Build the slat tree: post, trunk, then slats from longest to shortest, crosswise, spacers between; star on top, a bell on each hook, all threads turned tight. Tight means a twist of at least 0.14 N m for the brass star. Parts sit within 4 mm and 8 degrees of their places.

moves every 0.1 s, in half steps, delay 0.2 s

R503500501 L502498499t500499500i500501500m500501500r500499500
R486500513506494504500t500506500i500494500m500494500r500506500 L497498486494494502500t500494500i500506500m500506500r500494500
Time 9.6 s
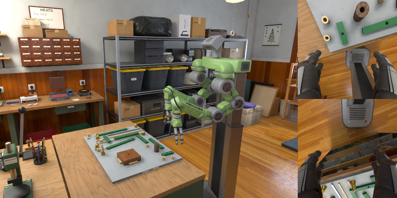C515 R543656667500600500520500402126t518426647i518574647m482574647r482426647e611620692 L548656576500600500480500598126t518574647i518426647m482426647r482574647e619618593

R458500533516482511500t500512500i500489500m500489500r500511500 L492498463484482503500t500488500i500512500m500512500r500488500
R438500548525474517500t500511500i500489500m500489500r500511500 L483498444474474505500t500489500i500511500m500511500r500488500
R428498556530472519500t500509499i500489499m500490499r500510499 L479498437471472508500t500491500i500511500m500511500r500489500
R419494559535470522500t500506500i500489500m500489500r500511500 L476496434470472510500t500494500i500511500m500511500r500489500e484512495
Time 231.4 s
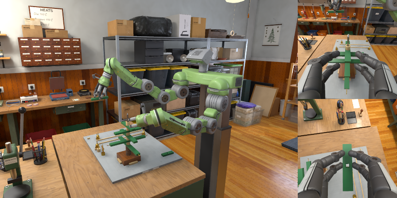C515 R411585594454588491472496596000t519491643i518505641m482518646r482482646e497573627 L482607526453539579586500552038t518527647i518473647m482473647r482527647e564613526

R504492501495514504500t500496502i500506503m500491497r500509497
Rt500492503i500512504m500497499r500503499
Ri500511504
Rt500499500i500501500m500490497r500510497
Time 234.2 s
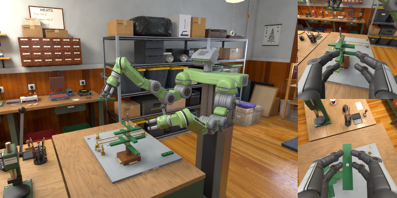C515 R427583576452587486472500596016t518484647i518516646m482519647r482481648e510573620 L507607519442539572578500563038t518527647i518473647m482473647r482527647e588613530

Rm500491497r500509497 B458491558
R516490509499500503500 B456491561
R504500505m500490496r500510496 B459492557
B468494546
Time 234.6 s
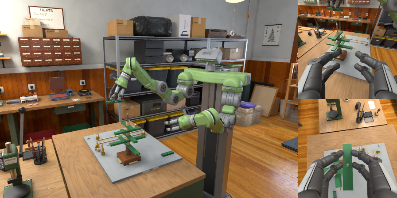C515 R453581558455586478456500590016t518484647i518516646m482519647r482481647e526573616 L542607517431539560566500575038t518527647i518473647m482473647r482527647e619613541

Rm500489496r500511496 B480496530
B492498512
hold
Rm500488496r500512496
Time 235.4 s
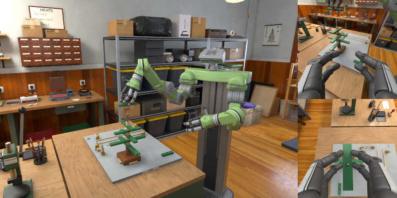C515 R466583550457586474448500585016t518484647i518516646m482519647r482481647e534573614 L558607516425539554558500581038t518527647i518473647m482473647r482527647e634613548

Rm500486496
Rr500514495
hold
Rm500485495r500515495
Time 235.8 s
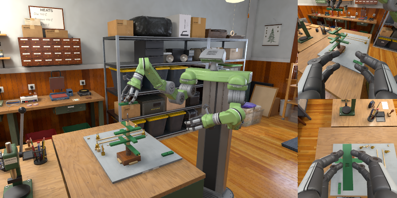C515 R466582550457586474448500585016t518484647i518516646m482518647r482481647e534573614 L559607517425539554558500581038t518527647i518473647m482473647r482527647e634613548

hold
hold
R499514504m500484495r500516495
R495532504m500484494
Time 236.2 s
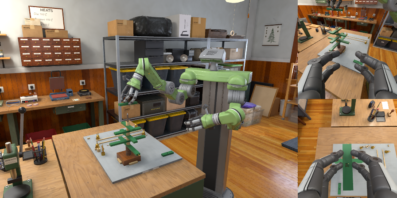C515 R466582550457586474448500585016t518484647i518516646m482518647r482481647e534573614 L559607517425539554558500581038t518527647i518473647m482473647r482527647e634613548

R492546503500502500500r500517494
R492550503
R497544503m500483494
R501528504499500498500
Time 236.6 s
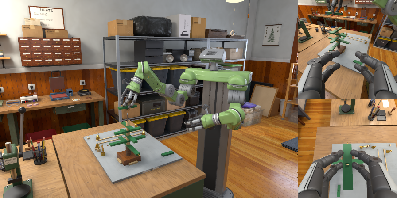C515 R465590550457586474448500586016t518484647i518516646m482518647r482481647e534579615 L559607517425539554558500581038t518527647i518473647m482473647r482527647e634613548

R504512505m500483493r500518493
hold
Rm500482493
Rr500519492
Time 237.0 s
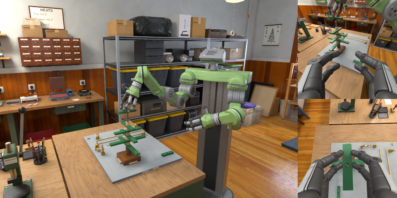C515 R465595550457587474448500586016t518484647i518516646m482518647r482481647e534584615 L559607517425539554558500581038t518527647i518473647m482473647r482527647e634613548

R503500501m500482493
R503502503
R506504504503500501500r500520492
R504506505m500481492
R503508503
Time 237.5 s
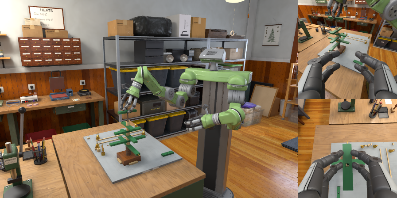C515 R465596550457587474448500586016t518484647i518516646m482518647r482482647e534585615 L559607517425539554558500581038t518527647i518473647m482473647r482527647e634613548

R501510504
R501510504m500480492r500521491
R501508504
R503508503
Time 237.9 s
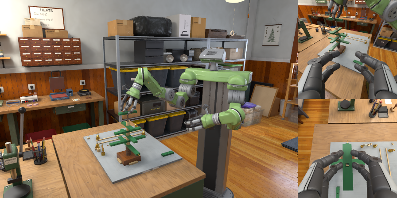C515 R465598551457587475448499586016t518484647i518516646m482518647r482482647e534587615 L559607517425539554558500581038t518527647i518473647m482473647r482527647e634613548

R503508503m500480491
R501508502m500479491r500522491
R501506502
hold
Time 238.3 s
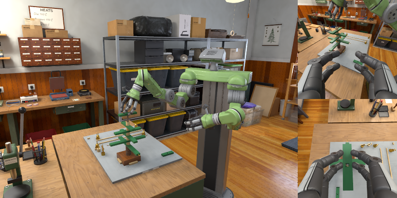C515 R465600551457587475448499586016t518484647i518516646m482518647r482482647e534588615 L559607517425539554558500581038t518527647i518473647m482473647r482527647e634613548

hold
Rm500478491r500523490
R503502503t500503500i500498500m500488495r500513495
R502522506t500503499i500497499m500492497r500508497
R502542506497500499500t500506498i500491497m500488496r500512496
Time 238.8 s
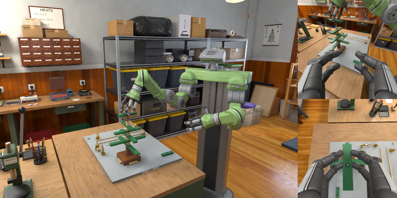C515 R465601550457587475448499586016t518484647i518516646m482518647r482482647e534589615 L559607517425539554558500581038t518527647i518473647m482473647r482527647e634613548

R501550504t500510496i500485494m500481493r500519493
R501542504t500510495i500484493m500478491r500522491
R501524504t500502498i500496497m500485494r500515494
Rt500490502i500511503m500498498r500502498
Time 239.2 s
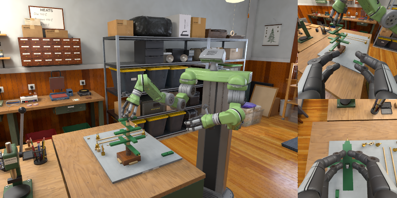C515 R465610551458587474448500586000t518492644i518505642m482518647r482482647e535597616 L559607517425539554558500581038t518527647i518473647m482473647r482527647e634613548

Rt500483503i500521504m500506499r500493499
Rt500484503i500520504m500508500r500492500
Rm500508500r500492500
R501500502m500504501r500496501
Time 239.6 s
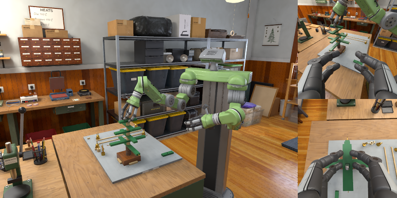C515 R465611551457587474448500586022t518480646i518517645m482521646r482479646e535598617 L559607517425539554558500581038t518527647i518473647m482473647r482527647e634613548

Rm500501500r500499500e496508495
hold
Rm500499500r500501500
R503498503
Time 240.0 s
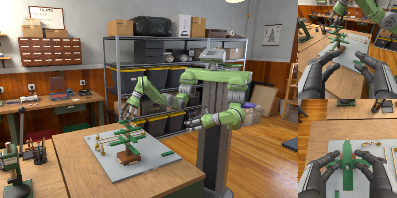C515 R465611551457587474448500586036t518474647i518526646m482527646r482473647e535598616 L559607517425539554558500581038t518527647i518473647m482473647r482527647e634613548

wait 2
R509480508t500499500i500501500m500501500r500499500
R516458511t500501500i500499500m500499500r500501500
R524436515499500503500t500501500
R525428517i500499500m500499500r500501500
